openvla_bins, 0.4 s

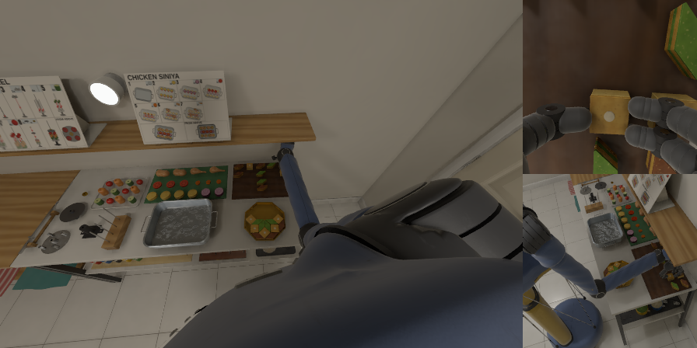R 148 -17 1177, 0 62 78, -5 -78 62, 33, tips 0 -29 158, 15 26 159, -15 26 159. Base. Head -29 52. Camera 949, 0 -62 -79

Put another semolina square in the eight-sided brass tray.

122 145 111 128 128 128 27 128 130 127 128 126 128 128 126 128 128 128 128 128 128
